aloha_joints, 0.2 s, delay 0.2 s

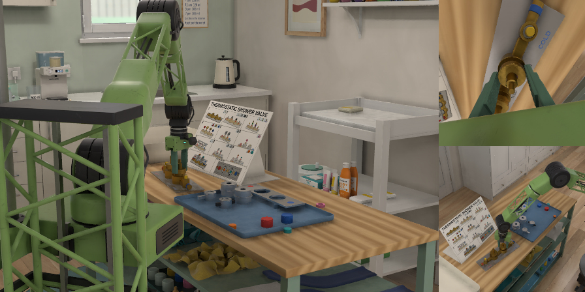R joints -14 58 81 0 41 117, 982 225 50, 0 0 -100, -97 23 0, 48. Torso joints 726. Base. Camera -1179 -705 628, 92 33 -20, 34 -94 0
[-0.240, 1.019, 1.406, -0.007, 0.718, 2.046, 0.46, 0.726, 0.000, 0.000, 0.000]

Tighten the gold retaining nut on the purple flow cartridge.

[-0.241, 1.017, 1.412, -0.005, 0.708, 2.720, 0.36, 0.726, 0.000, 0.000, 0.000]
